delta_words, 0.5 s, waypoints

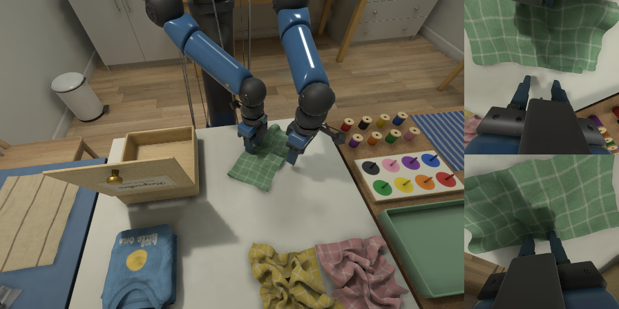R 50 595 463, 4 100 -4, -65 0 -76, 33. L 181 561 395, -1 100 1, 65 0 76, 44. Base. Camera 609, -3 81 58, 100 4 0

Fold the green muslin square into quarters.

R left 2 up 10 near 2 open 4 L right 24 up 22 away 36 tipaway 0 close 3 B500500500
